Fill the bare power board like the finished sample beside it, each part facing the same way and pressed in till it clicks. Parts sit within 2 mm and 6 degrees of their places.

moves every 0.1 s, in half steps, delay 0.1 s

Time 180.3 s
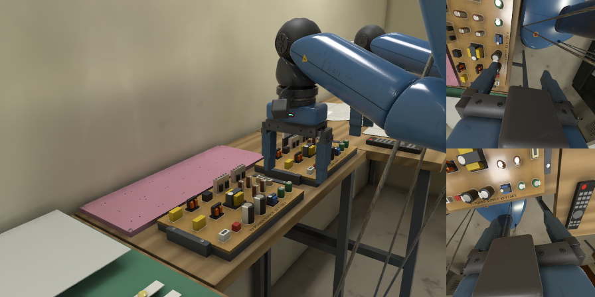C520 R590576488500600500561500579094e640529427 L530570405500600500579500439094e569529338

done
